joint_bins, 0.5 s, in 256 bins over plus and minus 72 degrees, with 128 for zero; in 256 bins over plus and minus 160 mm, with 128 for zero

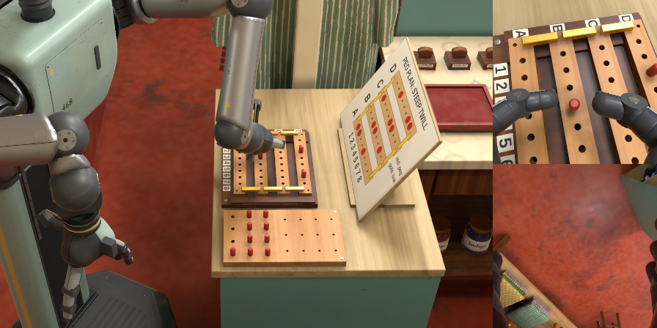R joints 158 60 -144 119 -85 30 45, 421 -383 281, -1 0 -100, 0 100 0, 126, tips 0 -75 145, 23 74 147, 0 74 147, -23 74 147. L joints 109 5 -146 107 -81 16 8, 417 315 70, -17 72 -67, 98 22 -1, 26, tips 0 23 129, 23 -102 129, 0 -21 131, -23 -101 131. Torso joints 776. Base. Camera 1007 -999 1300, -32 67 -67, 90 44 1

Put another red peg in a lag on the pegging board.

128 128 128 128 128 128 128 255 128 128 128 128 128 128 128 128 128 128 128 128 128 128 128 128 128 128 128 244 128 168 141 128 128 128 128 88 142 128 128 128 128 128 128 128
